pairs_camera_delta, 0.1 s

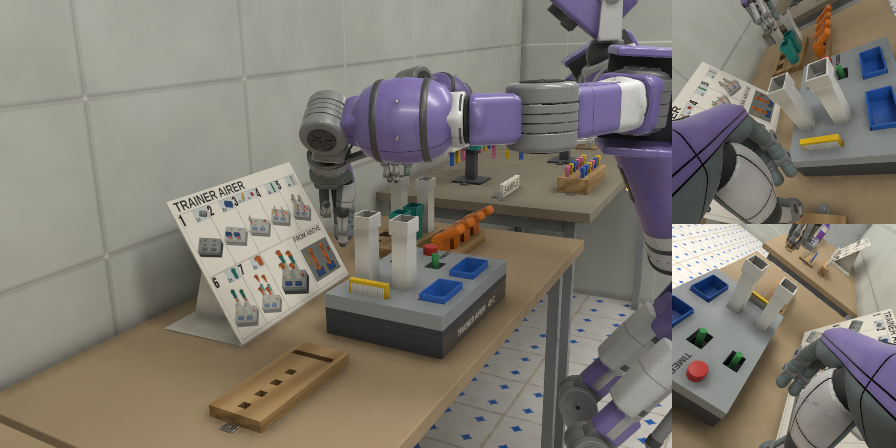R 146 -116 1574, 4 96 28, -53 25 -81, 54, tips 15 12 124, 24 82 125, 7 82 125, -10 40 66. L 12 17 1119, 4 96 27, -3 27 -96, 20, tips 15 -29 124, 23 -64 126, 6 -64 125, -10 -40 66. Base. Camera 563, -4 -96 -27

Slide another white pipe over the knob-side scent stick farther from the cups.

R: position x=+5 y=-9 z=+66 rotation rx=+0.3 ry=+0.1 rz=-0.2 grip=-1 thumb thumb_x=+0 thumb_y=-1 thumb_z=+0 index index_x=+0 index_y=+0 index_z=+0 middle middle_x=+0 middle_y=+1 middle_z=+0 ring ring_x=+0 ring_y=+0 ring_z=+0 | L: position x=+0 y=+0 z=+0 grip=+1 thumb thumb_x=+0 thumb_y=+0 thumb_z=+0 middle middle_x=+0 middle_y=-1 middle_z=+1 ring ring_x=+0 ring_y=+0 ring_z=+0 | base forward=+0 left=+0 turn_left=+0.0
